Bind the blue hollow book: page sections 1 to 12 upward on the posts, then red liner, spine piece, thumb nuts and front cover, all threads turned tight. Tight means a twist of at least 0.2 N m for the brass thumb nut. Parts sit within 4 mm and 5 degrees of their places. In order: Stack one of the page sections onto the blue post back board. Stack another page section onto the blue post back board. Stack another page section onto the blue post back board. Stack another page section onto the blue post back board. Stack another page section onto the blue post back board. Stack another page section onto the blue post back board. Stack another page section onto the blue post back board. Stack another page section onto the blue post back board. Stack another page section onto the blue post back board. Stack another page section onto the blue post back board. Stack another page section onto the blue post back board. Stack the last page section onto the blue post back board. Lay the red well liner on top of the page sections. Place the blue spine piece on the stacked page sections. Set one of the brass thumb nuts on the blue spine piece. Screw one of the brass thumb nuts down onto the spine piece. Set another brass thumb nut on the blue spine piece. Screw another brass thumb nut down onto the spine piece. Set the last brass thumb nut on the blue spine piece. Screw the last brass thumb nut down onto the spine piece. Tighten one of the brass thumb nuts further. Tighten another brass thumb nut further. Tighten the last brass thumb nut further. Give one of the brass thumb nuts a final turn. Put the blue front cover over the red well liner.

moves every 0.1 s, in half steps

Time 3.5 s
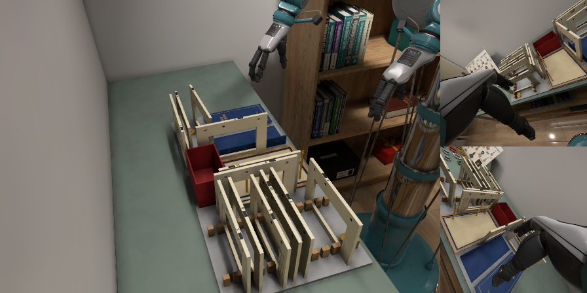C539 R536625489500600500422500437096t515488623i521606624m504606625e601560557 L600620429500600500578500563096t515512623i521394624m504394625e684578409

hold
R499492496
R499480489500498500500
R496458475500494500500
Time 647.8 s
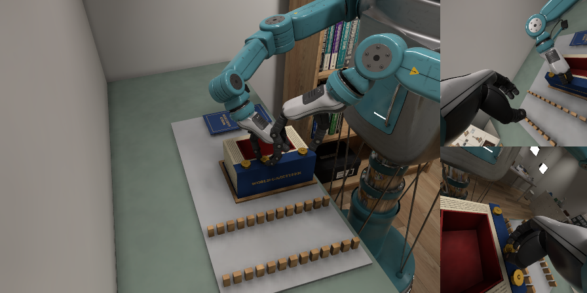C539 R528657426500600500583500444016t514530624i524561625m506561625e541601497 L539611384500600500599500484035t516478624i524428626m507428625e623574340

R500500500500534500500
R500500500500564500500
R502500501501550498500
hold
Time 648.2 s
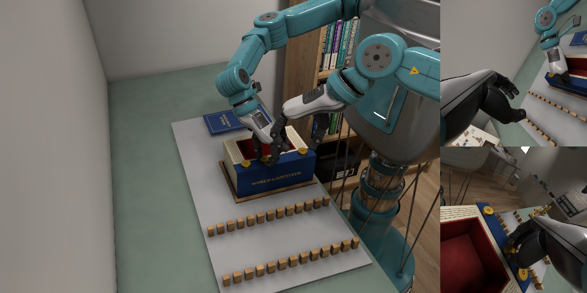C539 R528657427500600500563500422015t509530623i524559624m506562625e538602507 L539611384500600500599500484035t516478624i524428626m507428625e623574340

R499500498500504500500t512533486i497485494
hold
hold
R498500499500536500500t513534485e489486534
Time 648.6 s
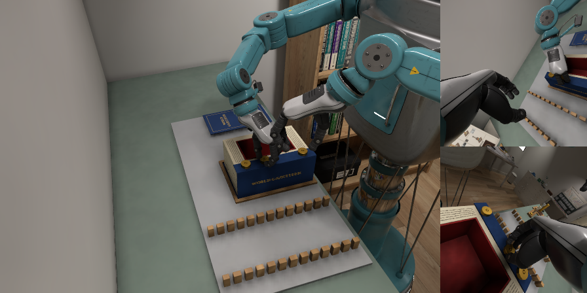C539 R528657426500600500562500421015t509530623i525559624m506561625e538602508 L539611384500600500599500484035t516478624i524428626m507428625e623574340

R500500500500564500500
R502498501498550499500
Rt514534485i495485494m499482491
Rt511530488i496487495m500483492
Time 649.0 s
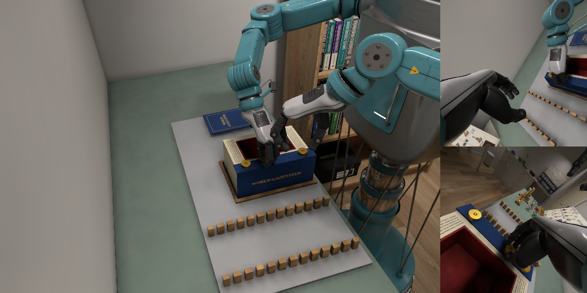C539 R528657426500600499535499406014t512531623i525558624m505562625e535599516 L539611384500600500599500484035t516478624i524428626m507428625e623574340

Rt512533485i496486494m500481491
R499500498500506500500m501482491
R498500499502532501500t510533485
R498500499502558501500
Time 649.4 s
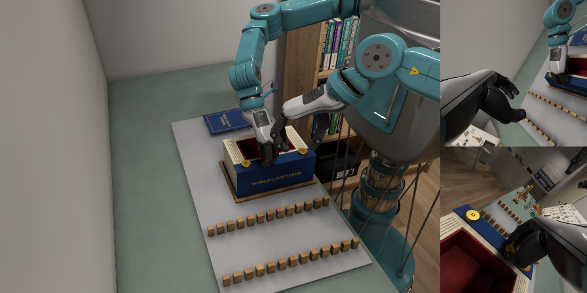C539 R528657426500600500526500404015t513531624i525559625m506562625e535598517 L539611384500600500599500484035t516478624i524428626m507428625e623574340

R498500499500550500500e493464517
R498500499501526498500
R496500499501508498500
Rt516533485m498480490
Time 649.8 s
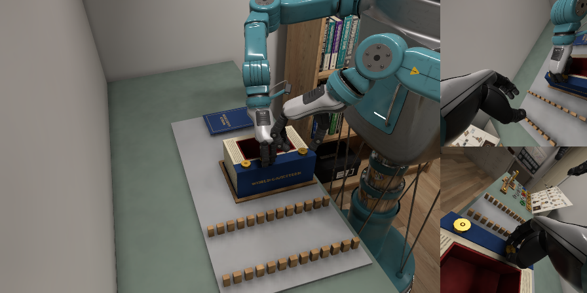C539 R528657426501600500504500400014t509531623i525557624m507563626e534593520 L539611384500600500599500484035t516478624i524428626m507428625e623574340

hold
Rt517532485
R496500499500516500500
R496500499500532500500t518533485i496486494
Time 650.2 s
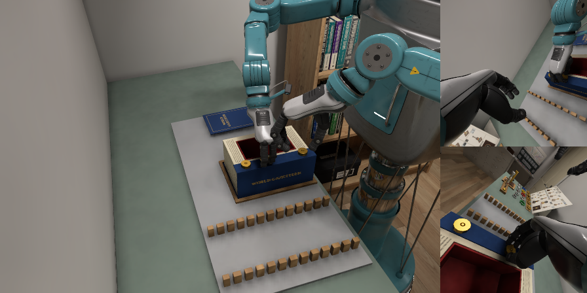C539 R528657426501600499501499400014t509531623i525557624m505562625e534593520 L539611384500600500599500484035t516478624i524428626m507428625e623574340

R494500498500530500500
R494500498
Rt506532485i496487494m500477489
R492500506t493516493i497488496m501483493
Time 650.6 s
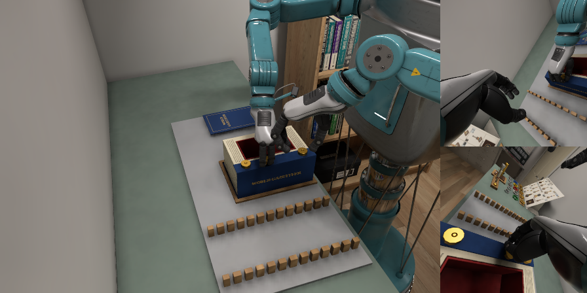C539 R528657425501600499489499401000t527550617i523554623m506557624e534591520 L539611383500600500599500484035t516478624i524428626m507428625e623574340

Rt492510496i498489496m499486494
Rt493508497i499490496m497488494
Rt491496502i500498499m498496497
Rt490480506i501510501m500509500
